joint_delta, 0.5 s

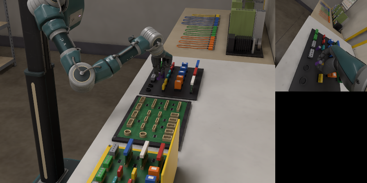R joints 38 26 -42 103 64 -79 -28, 492 13 70, 1 0 -100, 23 97 1, 8, tips 15 34 124, 24 57 125, 6 58 125, -10 40 64, -21 39 58. Torso joints 770. Base. Camera 791 -1431 697, -24 87 -44, 96 26 0

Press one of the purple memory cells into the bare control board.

R400648606594482546620492t503523491i497488495m499490495r500500495l501501496 B500500500
